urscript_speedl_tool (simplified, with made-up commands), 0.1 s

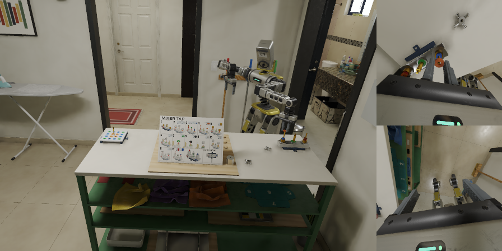R 384 664 2061, 0 100 0, -40 0 92, 110. L 721 780 1560, 0 100 0, -71 0 70, 22. Base. Camera 927, 1 44 90, 100 -3 0

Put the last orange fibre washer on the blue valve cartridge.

right: speedl(in_tool([0.000, 0.000, 0.000, 0.00, 0.00, 0.00]), a=5)
right: rq_move(0)
left: speedl(in_tool([0.003, 0.003, 0.005, -0.02, -0.02, 0.01]), a=5)
left: rq_move(218)
set_base([0.000, 0.000, 0.00])
